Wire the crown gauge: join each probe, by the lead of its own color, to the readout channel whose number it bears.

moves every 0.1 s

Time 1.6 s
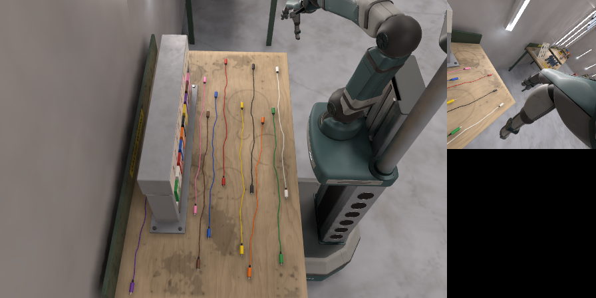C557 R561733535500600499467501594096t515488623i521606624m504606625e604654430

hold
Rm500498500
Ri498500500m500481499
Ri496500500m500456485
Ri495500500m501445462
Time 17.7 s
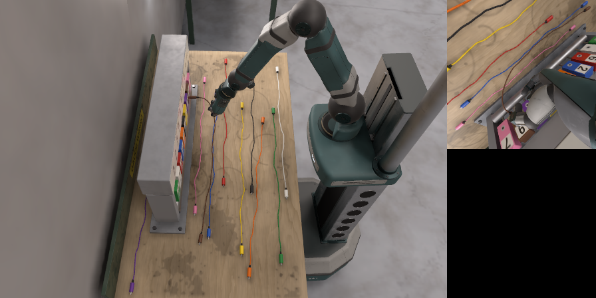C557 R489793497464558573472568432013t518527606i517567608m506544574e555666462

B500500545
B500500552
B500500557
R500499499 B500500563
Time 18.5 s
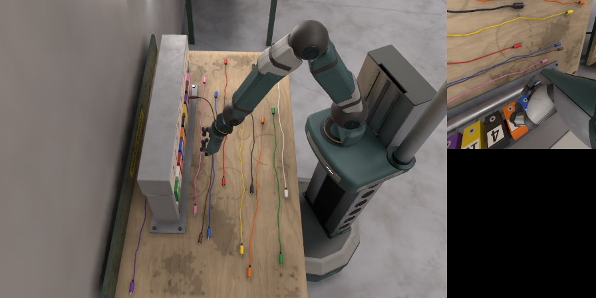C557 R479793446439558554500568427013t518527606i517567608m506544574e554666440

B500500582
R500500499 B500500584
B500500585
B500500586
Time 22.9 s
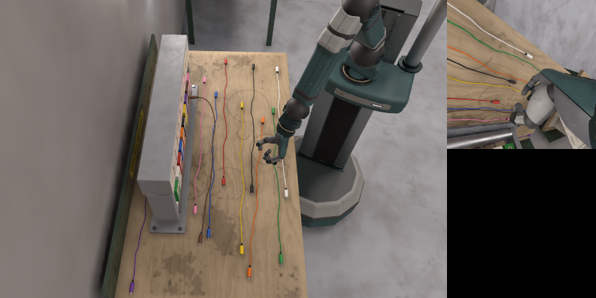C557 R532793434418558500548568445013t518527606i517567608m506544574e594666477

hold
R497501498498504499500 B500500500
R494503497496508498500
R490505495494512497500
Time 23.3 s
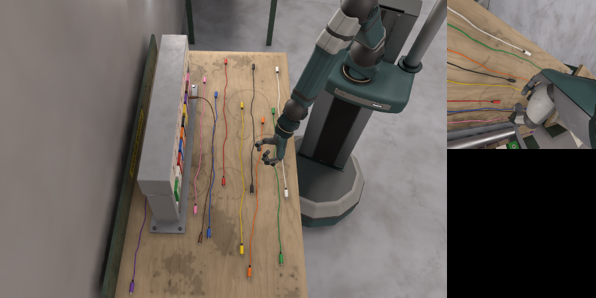C557 R531794433420559504545565438013t518527606i517567608m506544574e593667477

R488506494493515496500
R487506493492516495500
R487506493492516495500
R487506493492516495500
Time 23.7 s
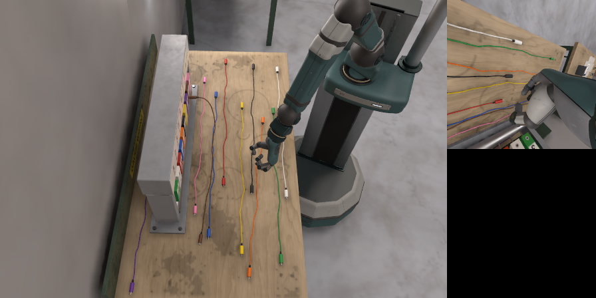C557 R526797431425565514534556424013t518527606i517567608m506544574e589670474

R487505493491517496500
R487505494491517496500
R487506494491516496500
R488507493491516495500
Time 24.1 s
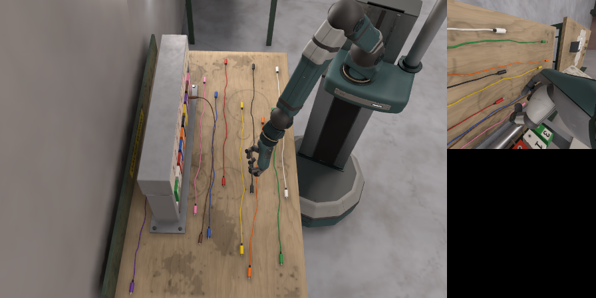C557 R520800428436573523515542410013t518527606i517567608m506544574e585674472

R488506493491516495500
R487506493491516495500
R487506494491516496500
R487506494491516496500
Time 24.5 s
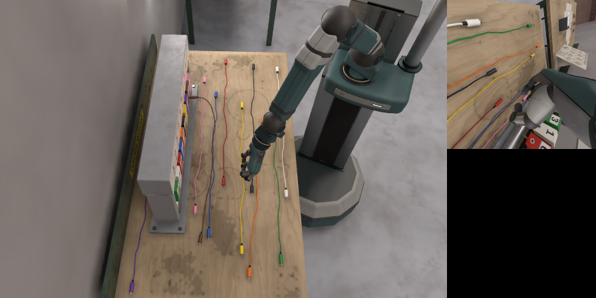C557 R515803426448581527495529404013t518527606i517567608m506544574e581677470

R487505493491516495500
R488506493491516495500
R488506494490515496500
R487506494490515496500
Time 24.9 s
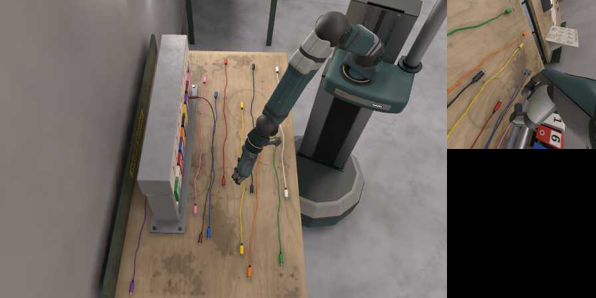C557 R510806423460588526474517405013t518527606i517567608m506544574e577681469

R487506494490516495500
R487506493490516495500
R487506493490515496500
R487506494490515496500
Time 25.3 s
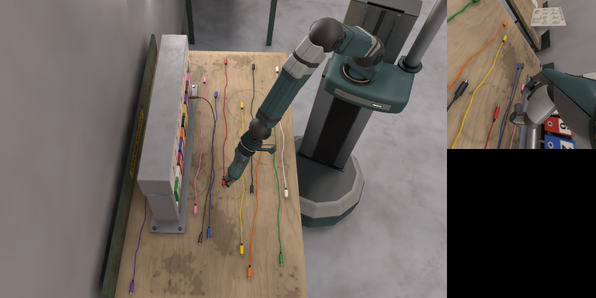C557 R505808420472594521453506412013t518527606i517567608m506544574e573686468

R488506494490515495500
R487506494489515495500
R487507494489515495500
R487507494489515495500
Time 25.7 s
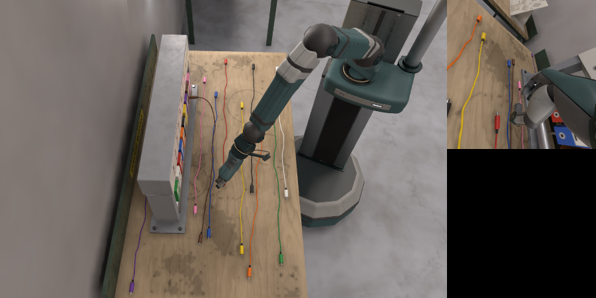C557 R500811417483598511435497424013t518527606i517567608m506544574e570690467

R487507494489515495500
R487506494489515496500
R488506494489514496500
R487506494489514495500
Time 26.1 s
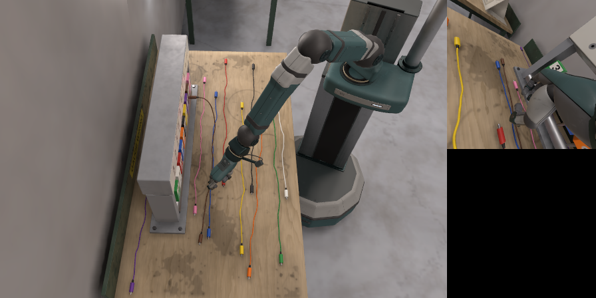C557 R495814414492600497420492441013t518527606i517567608m506544574e567695466

R487507495489515495500
R487507495488515495500
R488507494488514495500
R488507494488514495500
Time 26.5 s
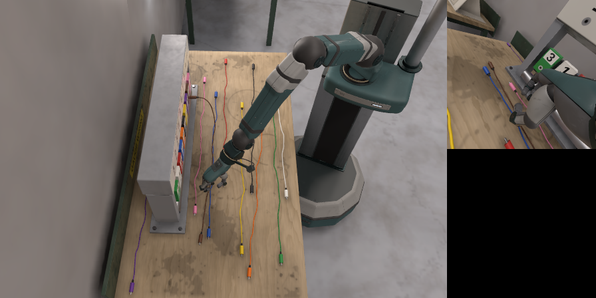C557 R489817410497598482408490462013t518527606i517567608m506544574e563701466

R487506494488514495500
R486507494488514495500
R487507494488513495500
R487507494488513495500
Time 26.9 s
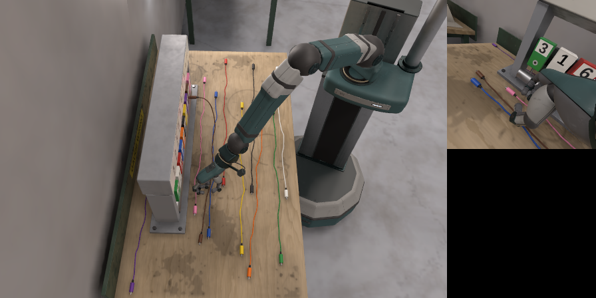C557 R485820408499594467402493480013t518527606i517567608m506544574e561707465

R487506494488513495500
R489506495489512496500
R491506496490510496500
R493504497493508497500
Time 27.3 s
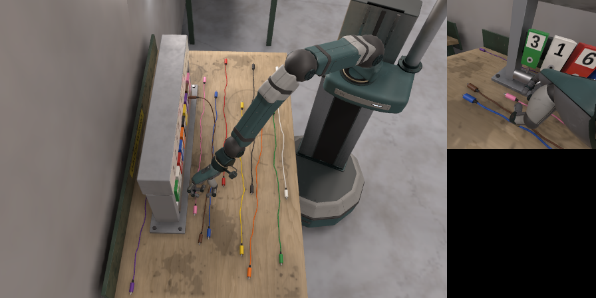C557 R480822404499588453400498498013t518527606i517567608m506544574e559712464

R495502498495505498500
R496501499497503499500
R497501500498502500500
hold
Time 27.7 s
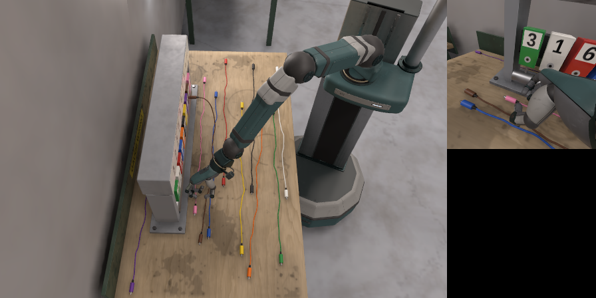C557 R478823404497585448400500504013t518527606i517567608m506544574e558714464

hold
R500500500500500500500
hold
R500502498
R497511490500499500500
R493521483501498500500
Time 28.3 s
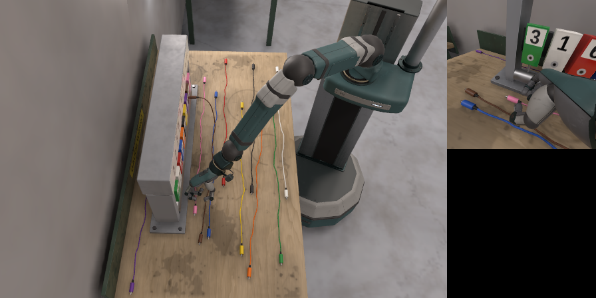C557 R477826401498585448400500503013t518527606i517567608m506544574e558717463

R489525486
R487523493
R491515498
R497509500
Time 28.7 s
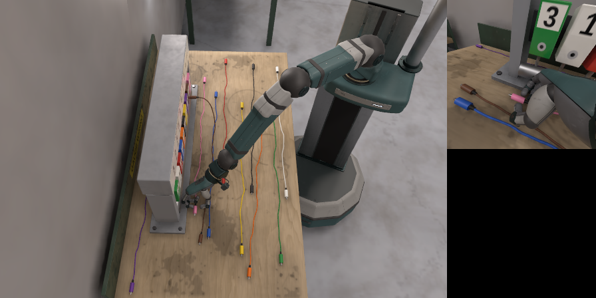C557 R474833398498586448400499502011t518527606i518564607m506544574e556729462

R502508499
R506508498500500498500t500504500i500497501
R510508498
R511507497t500504500
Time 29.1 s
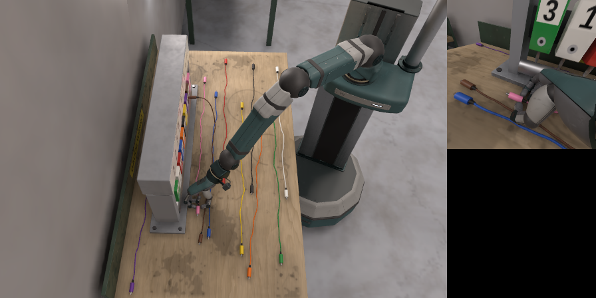C557 R475835399498586448400499502007t518530607i519561607m506543574e556729462

R508502495t500504500i500496501
R505502497500499499500i500495500
Rt500500501i499500500
Rt500501499i500497498
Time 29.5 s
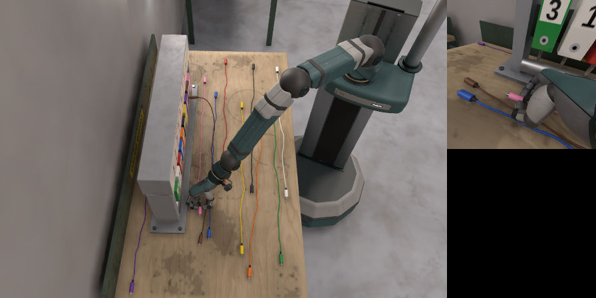C557 R477835398499586448400500502003t518533606i518559608m506544574e557728461

R501503499t500504498i501494497m500500497
R501503499500500500500t500506498i501492497
R501502501t501505498m500500497
R500502501t501505498m500500497
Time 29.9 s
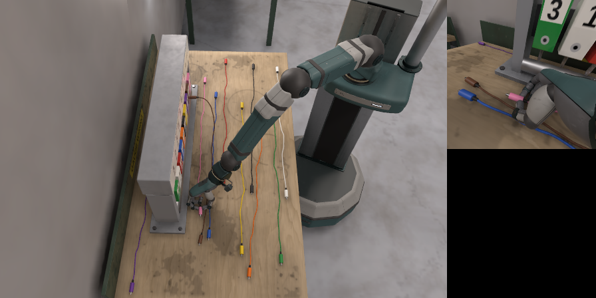C557 R477835398499586448400500502002t517534606i518558608m506544571e557728461

Rt501506498m500500497
Rm500500497
hold
Rt501507497i502492496m500500497
R500499500t501510495i502489494m500500497
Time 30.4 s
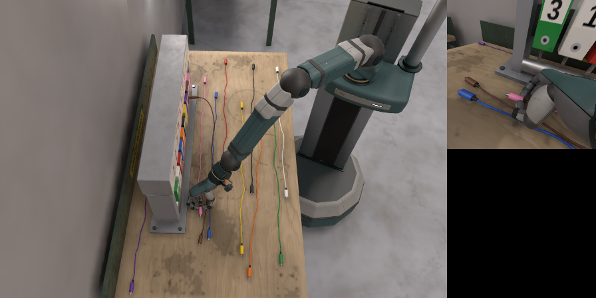C557 R477835398499586448400500501001t518534606i519557608m507544566e557729461

R500494500t501511495m500500497
R500488501i502489494m500501498
R501482503499501499500m500501498
R504476509498504497500
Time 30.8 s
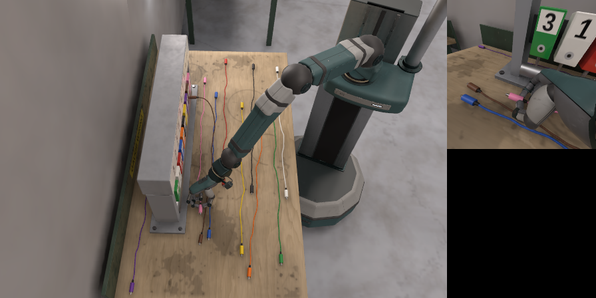C557 R477830398499585448400501503002t517534606i518557608m507545563e557724461

R507472516497506495500
R511470529497509494500
R515472540496511493500
R517477547496513492500
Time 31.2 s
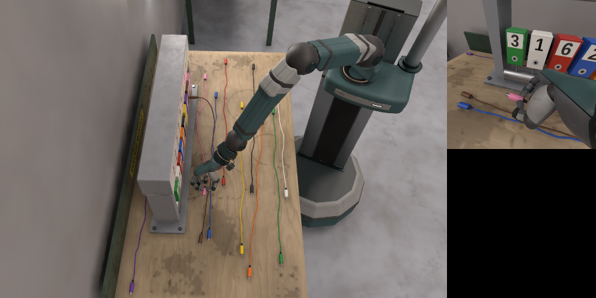C557 R482818412499582443402510517002t517534606i518557608m507545563e559707467

R518482549496514492500
R517486551496514492500
R516488553496515493500
R515490553495516493500
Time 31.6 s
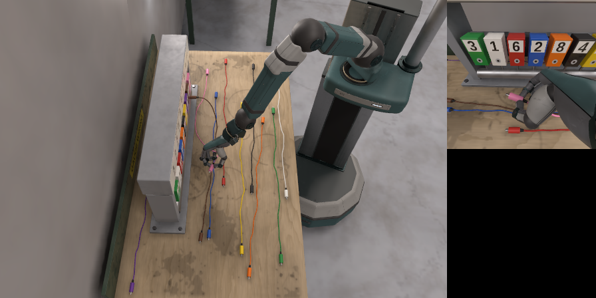C557 R489812433494578438409522536002t517534606i518557608m507545563e562693476

R515492554495517493500
R514493554496517493500
R513494553496517493500
R511496552496517493500
